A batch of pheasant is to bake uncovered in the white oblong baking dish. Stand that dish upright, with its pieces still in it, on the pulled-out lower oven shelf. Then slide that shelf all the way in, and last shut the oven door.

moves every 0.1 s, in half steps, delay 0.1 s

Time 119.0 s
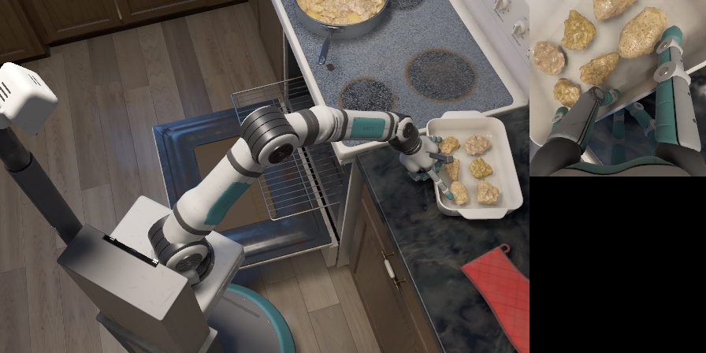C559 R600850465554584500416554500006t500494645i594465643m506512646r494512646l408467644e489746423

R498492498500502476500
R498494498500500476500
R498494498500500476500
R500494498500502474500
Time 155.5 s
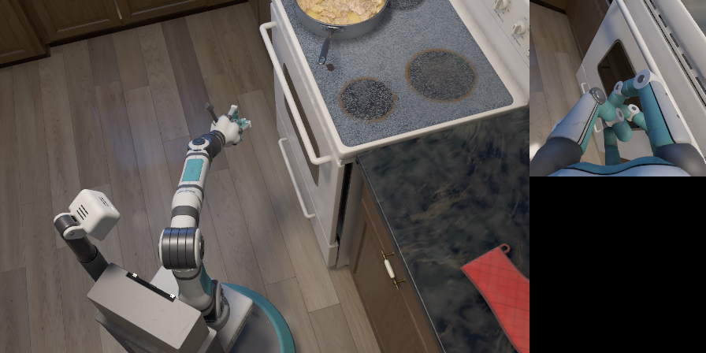C559 R461884540545541579580522444002t500513593i503486616m499499617r489493614l490482610e433821395

R502498498t500482537i511516411r499515406l499524413
Rt500483535r498517405l497522414
Rt500479535i510516412r500516406l496523414
Rt500481533i509516411r500515406l494523413
Rt500483533i510516412r498516405l499524413
Rt500482538i511515410r501514405l497522414
Rt500482538i512515410r500517406l496523414
Ri509517410r499515406l494523413
Rt500484534i510518412m512505406r502513407l504525416
Rt500475540i495521423m506497415r508503417l509525426
Rt500457548i480522452m494481445r516489445l527525453
Rt500427553i488518504m498488495r510490496l523519505
Rt500400546i533504538m524525531r484526532l481507541
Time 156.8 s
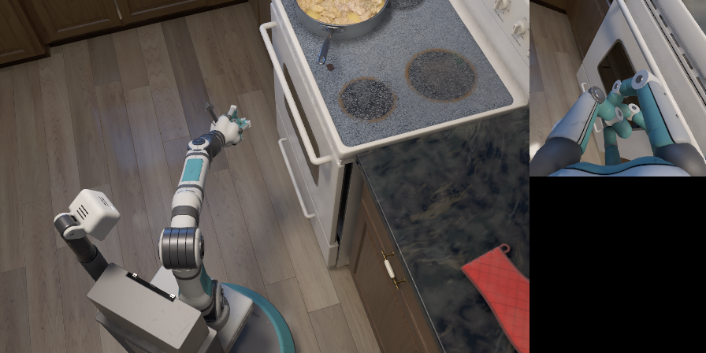C559 R461884540545541579580522444003t500512600i503484618m500497619r490492617l490481612e433821395

Rt500407538i583489526m560576524r452579528l426492533
Rt500417517i574488514m550566515r454570519
Rt500469495i554488494m534552497r468553499l442489495
Rm509520493r490523492l477496492
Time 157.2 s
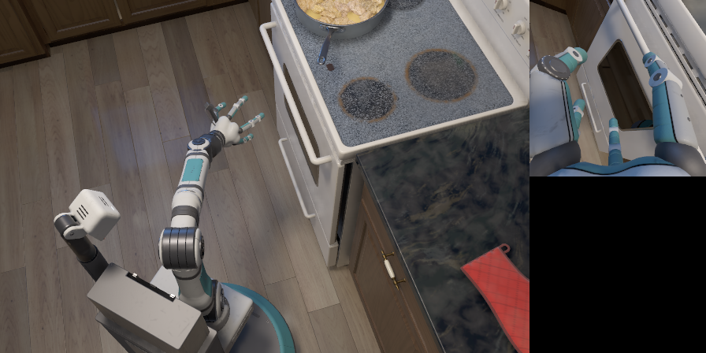C559 R461884540545541579580522444143t500420646i573477652m554559652r447557652l426475653e433821396

Rt500494500i510497496m500509497r499511496
Ri503499499m498504498l497499498
Rt500500501i500499500r502502499
Rt500499501m500504498l500499501
